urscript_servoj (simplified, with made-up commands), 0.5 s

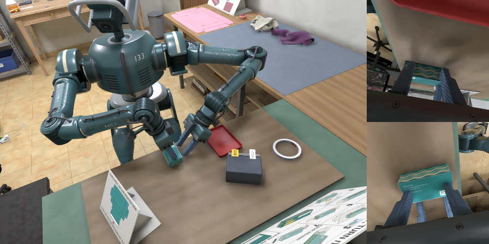R joints 83 5 -77 87 87 -87 -20, 416 106 51, -5 25 -97, -98 -19 0, 56. L joints 81 70 -88 122 105 -49 -33, 405 152 32, 15 -65 -75, 97 22 1, 44. Torso joints 255. Base. Camera 1005 97 693, -74 9 -66, 20 98 -9
right: servoj([1.4405, 0.0794, -1.3502, 1.5149, 1.5166, -1.5263, -0.3514])
right: rq_move(125)
left: servoj([1.4085, 1.2133, -1.5372, 2.1268, 1.8310, -0.8530, -0.5832])
left: rq_move(153)
set_torso([0.255])
set_base([0.000, 0.000, 0.0000])

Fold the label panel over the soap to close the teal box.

right: servoj([1.4218, 0.0852, -1.3622, 1.5174, 1.5028, -1.5125, -0.3571])
left: servoj([1.4109, 1.1802, -1.5379, 2.1220, 1.8082, -0.8486, -0.5457])
set_base([0.000, 0.000, 0.0001])
